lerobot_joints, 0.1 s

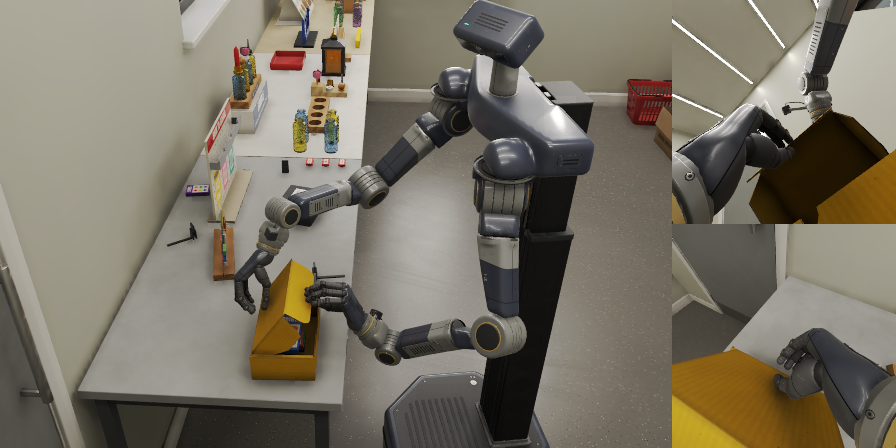R joints -13 54 -32 47 30 -60 47, 619 133 120, -19 49 -85, 98 1 -21, 15, tips 15 33 124, 21 63 125, 4 63 125, -12 64 121, -28 66 109. L joints 76 30 -127 69 -136 -80 151, 492 155 162, 99 -15 9, 11 16 -98, 3, tips 16 -38 125, 22 -56 126, 4 -55 125, -13 -49 121, -28 -49 109. Torso joints 632. Base. Camera 545 1393 1172, -8 -83 -55, -100 10 -1
{"right_j1.pos": -13.2, "right_j2.pos": 54.2, "right_j3.pos": -32.0, "right_j4.pos": 47.2, "right_j5.pos": 30.0, "right_j6.pos": -59.7, "right_j7.pos": 47.3, "right_grip.pos": 16, "right_thumb_x.pos": 14.7, "right_thumb_y.pos": 33.0, "right_thumb_z.pos": 123.7, "right_index_x.pos": 21.2, "right_index_y.pos": 63.5, "right_index_z.pos": 125.3, "right_middle_x.pos": 3.9, "right_middle_y.pos": 62.9, "right_middle_z.pos": 125.0, "right_ring_x.pos": -12.1, "right_ring_y.pos": 64.3, "right_ring_z.pos": 121.5, "right_little_x.pos": -27.9, "right_little_y.pos": 65.7, "right_little_z.pos": 109.3, "left_j1.pos": 76.4, "left_j2.pos": 30.4, "left_j3.pos": -126.9, "left_j4.pos": 68.9, "left_j5.pos": -135.5, "left_j6.pos": -79.9, "left_j7.pos": 151.0, "left_grip.pos": 3, "left_thumb_x.pos": 16.0, "left_thumb_y.pos": -37.7, "left_thumb_z.pos": 125.2, "left_index_x.pos": 21.8, "left_index_y.pos": -56.0, "left_index_z.pos": 126.5, "left_middle_x.pos": 4.1, "left_middle_y.pos": -54.8, "left_middle_z.pos": 125.1, "left_ring_x.pos": -12.7, "left_ring_y.pos": -49.2, "left_ring_z.pos": 120.7, "left_little_x.pos": -27.6, "left_little_y.pos": -49.5, "left_little_z.pos": 109.3, "t1.pos": 631.6, "forward.pos": 0.0, "left.pos": 0.0, "turn_left.pos": 0.0}

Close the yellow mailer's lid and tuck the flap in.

{"right_j1.pos": -13.4, "right_j2.pos": 54.2, "right_j3.pos": -31.8, "right_j4.pos": 46.6, "right_j5.pos": 31.1, "right_j6.pos": -59.1, "right_j7.pos": 45.9, "right_grip.pos": 31, "right_thumb_x.pos": 14.7, "right_thumb_y.pos": 18.0, "right_thumb_z.pos": 125.7, "right_index_x.pos": 21.2, "right_index_y.pos": 63.6, "right_index_z.pos": 125.3, "right_middle_x.pos": 3.9, "right_middle_y.pos": 62.1, "right_middle_z.pos": 124.7, "right_ring_x.pos": -12.1, "right_ring_y.pos": 65.1, "right_ring_z.pos": 121.5, "right_little_x.pos": -27.8, "right_little_y.pos": 66.4, "right_little_z.pos": 109.3, "left_j1.pos": 76.6, "left_j2.pos": 29.3, "left_j3.pos": -126.5, "left_j4.pos": 68.9, "left_j5.pos": -134.1, "left_j6.pos": -78.0, "left_j7.pos": 150.2, "left_grip.pos": 3, "left_thumb_x.pos": 16.2, "left_thumb_y.pos": -38.9, "left_thumb_z.pos": 124.6, "left_index_x.pos": 22.5, "left_index_y.pos": -57.5, "left_index_z.pos": 126.3, "left_middle_x.pos": 5.1, "left_middle_y.pos": -54.8, "left_middle_z.pos": 125.1, "left_ring_x.pos": -12.6, "left_ring_y.pos": -50.9, "left_ring_z.pos": 120.4, "left_little_x.pos": -27.6, "left_little_y.pos": -51.5, "left_little_z.pos": 109.3, "t1.pos": 631.3, "forward.pos": -0.1, "left.pos": -0.2, "turn_left.pos": 0.0}
